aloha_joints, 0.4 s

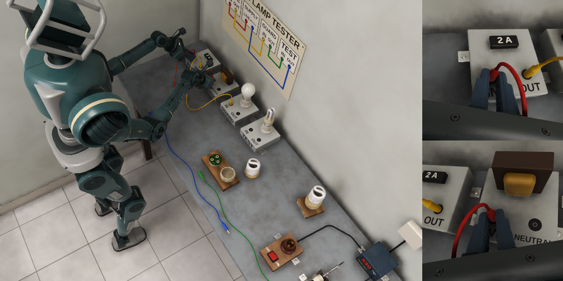R joints 32 -13 -29 59 -4 -47 13, 622 59 61, 68 27 -68, 37 -93 0, 11. L joints 20 1 6 80 18 -56 -28, 620 225 62, 71 -21 -68, -29 -96 -1, 11. Torso joints 481. Base. Camera -60 -966 1459, 31 44 -84, 86 -52 4
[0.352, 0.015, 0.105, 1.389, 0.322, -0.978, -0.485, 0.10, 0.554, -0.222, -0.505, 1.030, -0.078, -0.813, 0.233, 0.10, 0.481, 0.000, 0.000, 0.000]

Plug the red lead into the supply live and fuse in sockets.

[0.351, 0.016, 0.104, 1.387, 0.324, -0.976, -0.485, 0.00, 0.552, -0.219, -0.503, 1.038, -0.074, -0.807, 0.231, 0.00, 0.481, 0.000, 0.000, 0.000]
